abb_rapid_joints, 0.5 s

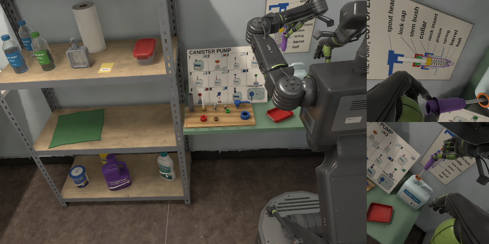R joints 126 15 -79 131 -84 98 -63, 281 2 1078, 0 1 -100, 100 0 0, 96, tips 15 -12 123, 21 106 124, 4 106 125, -13 107 122, -28 104 102. L joints 108 11 -90 83 57 -98 40, 573 61 1082, 14 56 -82, -97 24 -1, 11, tips 16 -28 124, 16 -63 126, 7 -45 63, -10 -43 56, -22 -42 51. Torso joints 361. Base. Camera -793 560 1742, 76 3 -65, -4 -100 -9
T_ROB_R: MoveAbsJ [125.8,15.0,-79.3,131.0,-84.1,98.4,-63.5], vmax, fine, tool0;
T_ROB_R: g_MoveTo 96.0;
T_ROB_R: Set_thumb [15.0,-12.0,123.1];
T_ROB_R: Set_index [21.1,105.6,124.2];
T_ROB_R: Set_middle [4.0,106.3,125.3];
T_ROB_R: Set_ring [-12.5,106.7,121.6];
T_ROB_R: Set_little [-28.1,104.4,102.2];
T_ROB_L: MoveAbsJ [107.8,11.2,-89.8,83.2,56.8,-98.4,40.4], vmax, fine, tool0;
T_ROB_L: g_MoveTo 10.7;
T_ROB_L: Set_thumb [16.3,-28.3,124.3];
T_ROB_L: Set_index [16.5,-62.9,125.7];
T_ROB_L: Set_middle [6.5,-45.1,62.6];
T_ROB_L: Set_ring [-10.2,-43.2,56.0];
T_ROB_L: Set_little [-22.0,-41.9,50.5];
Set_torso [361.1];
Set_base [0.0,0.0,0.0];

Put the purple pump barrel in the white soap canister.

T_ROB_R: MoveAbsJ [125.8,14.9,-79.3,131.0,-84.1,98.4,-63.4], vmax, fine, tool0;
T_ROB_R: Set_thumb [14.9,-12.0,123.1];
T_ROB_L: MoveAbsJ [101.7,12.2,-94.4,87.4,52.1,-95.3,47.0], vmax, fine, tool0;
T_ROB_L: g_MoveTo 0.0;
T_ROB_L: Set_thumb [18.0,-45.3,119.4];
T_ROB_L: Set_index [18.4,-46.2,120.3];
T_ROB_L: Set_middle [6.5,-44.9,63.0];
T_ROB_L: Set_ring [-10.6,-42.6,55.6];
T_ROB_L: Set_little [-21.6,-42.0,50.4];
